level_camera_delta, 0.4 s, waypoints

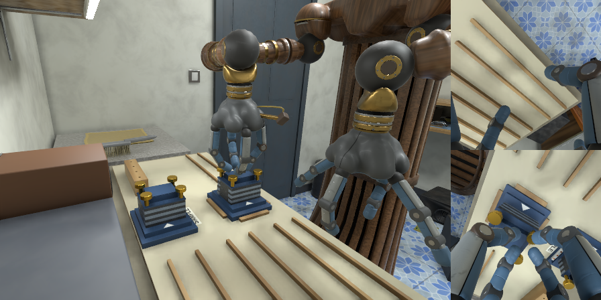R 36 241 620, 1 100 10, -97 4 -26, 28, tips 0 -25 179, 22 5 177, -4 22 178, -23 -3 178. L 255 276 435, 0 100 0, 87 0 49, 88, tips 0 54 179, 146 0 158, 0 -54 179, -146 0 157. Camera 391, 1 31 95, 100 -2 0

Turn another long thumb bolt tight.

R528496515499401493504t500500500i504495502m503503501r498502501 L500500500500500500499t500501500i501500500m500500500r500500501
